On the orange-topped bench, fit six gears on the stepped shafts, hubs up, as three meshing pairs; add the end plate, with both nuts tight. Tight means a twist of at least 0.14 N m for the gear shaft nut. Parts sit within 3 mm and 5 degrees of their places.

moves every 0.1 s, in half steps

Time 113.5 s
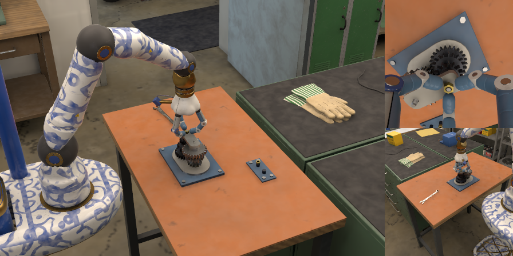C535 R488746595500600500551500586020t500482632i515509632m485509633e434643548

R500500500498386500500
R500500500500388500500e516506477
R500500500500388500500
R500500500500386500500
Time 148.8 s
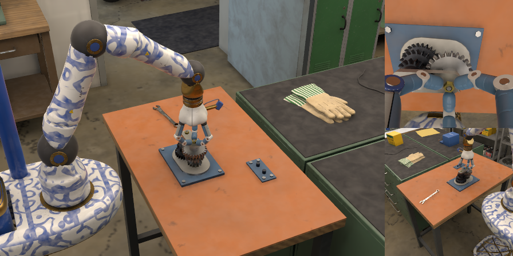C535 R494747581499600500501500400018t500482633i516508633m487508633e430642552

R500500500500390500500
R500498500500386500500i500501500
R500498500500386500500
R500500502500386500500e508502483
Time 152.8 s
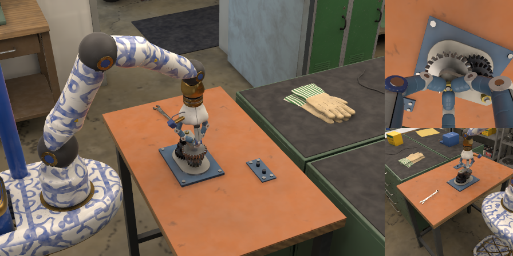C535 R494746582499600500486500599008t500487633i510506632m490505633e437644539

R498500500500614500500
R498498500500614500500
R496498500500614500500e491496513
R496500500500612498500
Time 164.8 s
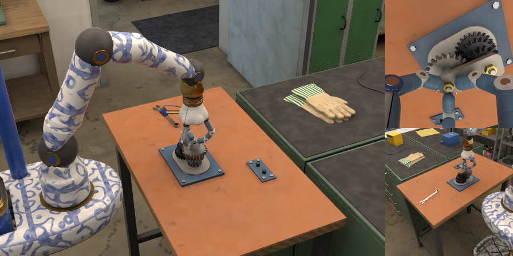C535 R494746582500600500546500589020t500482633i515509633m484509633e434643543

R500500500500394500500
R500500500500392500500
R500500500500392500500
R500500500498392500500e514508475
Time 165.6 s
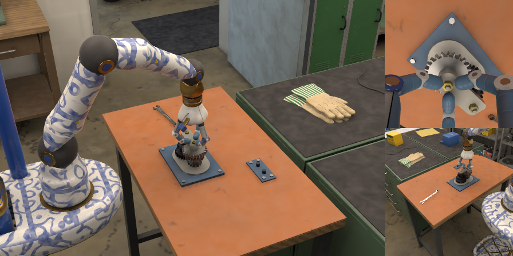C535 R494746582500600500436500577020t500482633i515509633m484509633e438645536

R500500500
Rt500503500i498499500m503499500
R502500500500504500500t500505500i496497500m504498500
R504500500500506500500t500505500i496497500m504498500
R504500500500508500500t500505500i496497500m504498500
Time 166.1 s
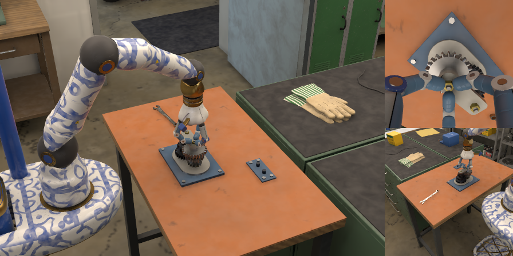C535 R494746582500600500438500578012t500486633i512507633m488507633e438645536

R500500500500510500500t500504500i499500500m504498500
R500500502500524500500t500499500m504498500
R500500502500542500500t500500499i498499499m501500499
R500500500500572500500t500509494i488493491m510494492
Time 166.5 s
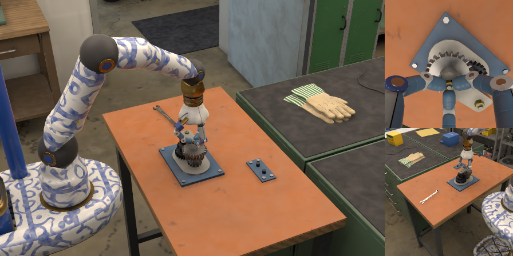C535 R494746582500600500453500588010t500487633i513506633m491506633e438645538

R500500500502596500500t500517488i479488481m518489482
R500500500502606500500t500522482i474486473m524486474
R500500502500608500500
R500500502500608500500t500521483i475485474
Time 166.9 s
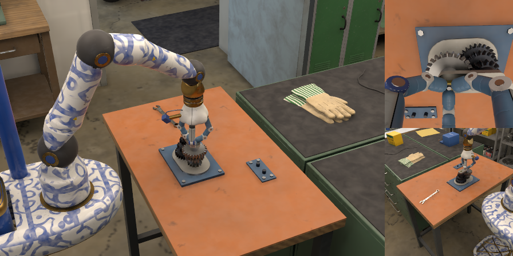C535 R494746582500600500524500597007t500488633i511507632m490505632e435643542

R500500502502608500500
R500500502502610500500
R500500502500610500500
R500500502500608500500
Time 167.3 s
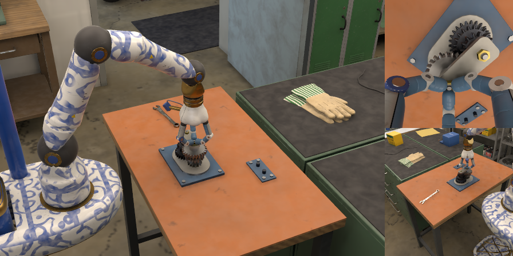C535 R494746581500600500587500550007t500489633i511507633m490505632e433643546

R500500504500608500500
R500500504500608500500
R502500502500608498500e495498508
R502500502500608498500
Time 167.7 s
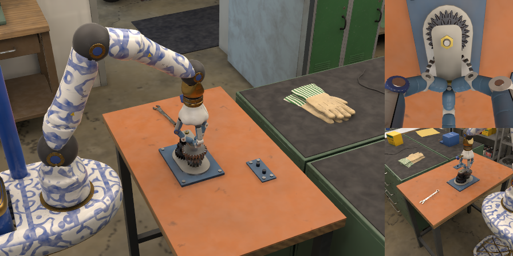C535 R494746581500600500596500473007t500489633i511507633m490505632e432642548

R502500502500610500500i475484473
R502500502502610500500
R502500502500608498500
R502500502500608500500
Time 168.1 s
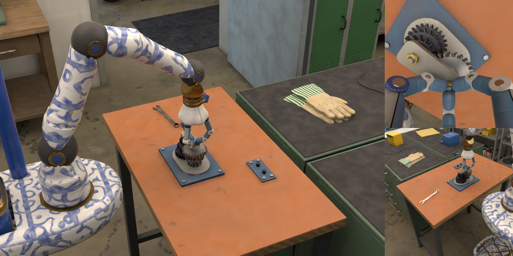C535 R494746582500600500548500412007t500489633i511507633m490506632e431642551

R502500502500608500500
R502500500500610500500
R502500500500606500500
R502500500500592500500t500520482i476483473
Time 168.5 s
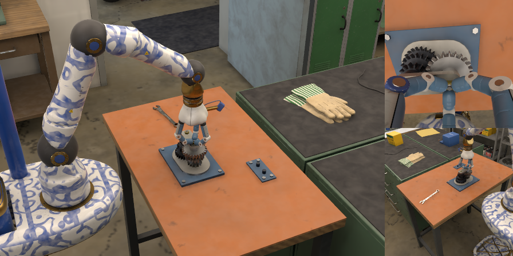C535 R494746582499600500472500404007t500489633i511507633m490506632e430642553

R502500500500572498500
R502500498500542498500
R502500498500516500500
hold
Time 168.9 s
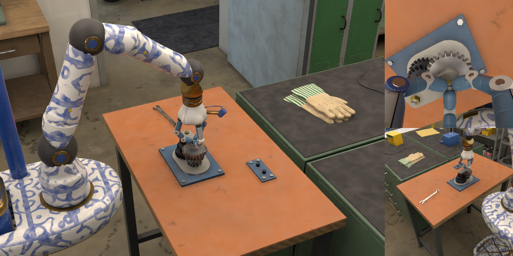C535 R493746582500600500441500419008t500489633i512506633m491507632e429642554

hold
R500500500500500500500
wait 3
Rt500513490i482489485m516489486
Rt500502498i496498498m503498498
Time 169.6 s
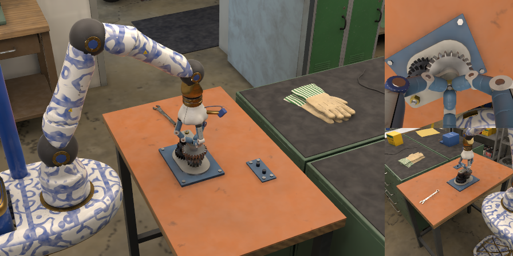C535 R493746582500600500442500419008t500489633i512506633m491506633e429641554

Rt500499500i501500500m499500500
Rt500498500i501501500m498501500
Rt500497500i502501500
Rt500497500i503502500m497502500
Rt500493500i506504500m493504500
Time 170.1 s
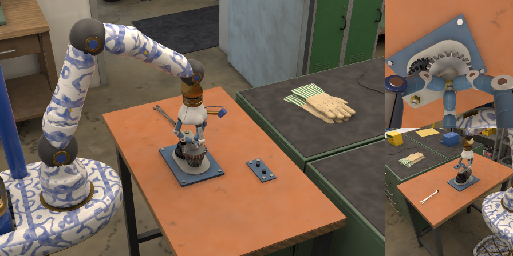C535 R494746582500600500441500419013t500486633i514507633m490507633e429642554

Rt500489500i510506500m489506500
Rt500488499i509506499m488506500
Rt500492500
Rt500496500
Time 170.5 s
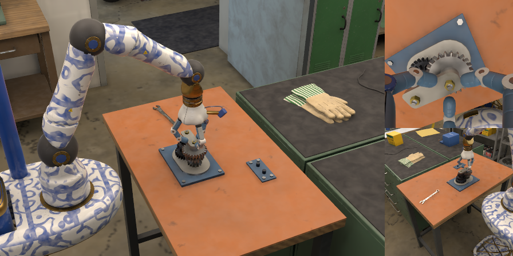C535 R494746582500600500441500419037t500473633i523513632m478514632e429642554

Rt500499500
Rm499500500
hold
R500490498500500498500
R502464498502500496500
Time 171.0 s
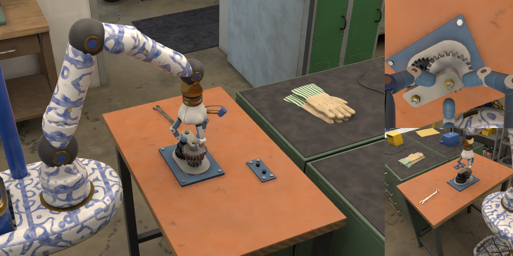C535 R494745582501600500441501419040t500472633i524514632m476514633e429641554

R500436498505500490500
R498418498508500483500
R496406498510500479500
R494402499512500477500
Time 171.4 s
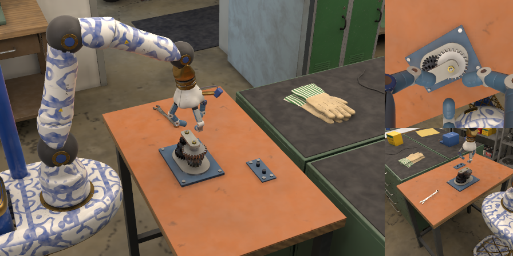C535 R494727582514599507442514420040t500472633i524514632m476514633e416637549

R484412500512500477500
R457436506512500475500
R439462510512500477500
R441484508508500483500
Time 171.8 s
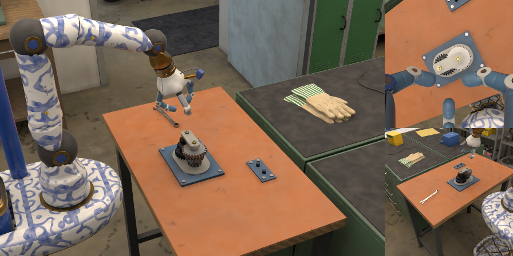C535 R485715583531594515446531422040t500472633i524514632m476514633e396635542

R457496506505500490500
R480502504
hold
hold
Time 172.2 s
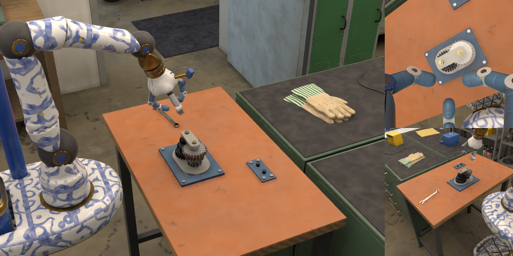C535 R481715584533593517447533422040t500472633i524514632m476514633e389636539

R500500500
hold
hold
hold
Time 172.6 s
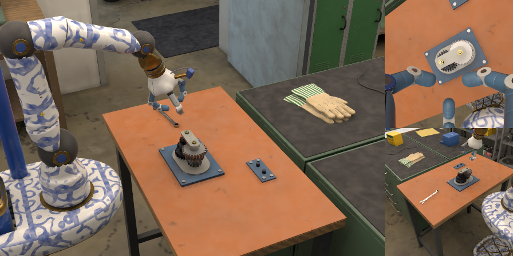C535 R481715584533593517447533422040t500472633i524514632m476514633e389636539

hold
hold
hold
hold
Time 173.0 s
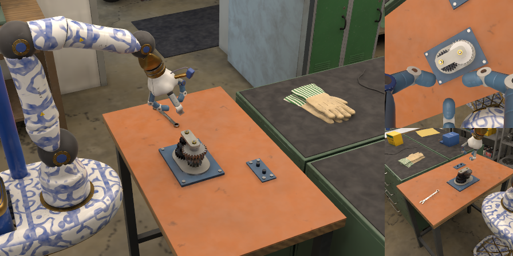C535 R481715584533593517447533422040t500472633i524514632m476514633e389636539

done
